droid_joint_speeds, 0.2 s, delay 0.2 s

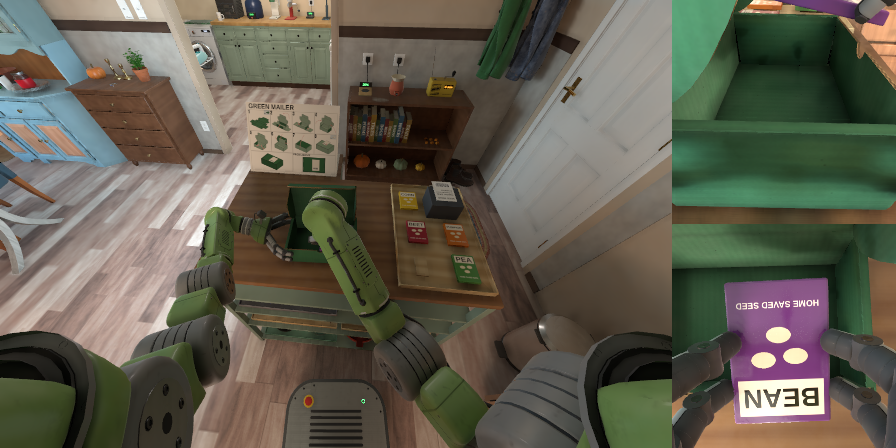R joints -33 -15 77 60 28 -126 165, 523 13 1020, 43 -4 -90, -6 -100 1, 50, tips 18 -35 146, 18 32 146, -18 37 146, -18 -42 147. L joints 20 35 18 27 120 -138 35, 580 144 942, -5 -95 -30, -100 5 0, 126, tips 19 81 138, 18 -86 137, -18 -81 140, -18 79 141. Torso joints 737. Base. Head 0 50. Camera 109 1 1579, 64 0 -77, 0 -100 0

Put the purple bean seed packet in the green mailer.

[0.13, 0.49, -0.38, -0.56, 0.17, 0.18, -0.07, 0.72, 0.000, 0.000, 0.000, 0.000, 0.000, 0.000, 0.000, 0.000, 0.000, 0.000, 0.000, 0.000, 0.00, -0.01, 0.01, 0.00, 0.00, 0.00, 0.00, 0.00, 0.000, 0.000, 0.000, 0.000, 0.000, 0.000, 0.000, 0.000, 0.000, 0.000, 0.000, 0.000, 0.000, 0.000, 0.000, 0.00, 0.00, 0.00]
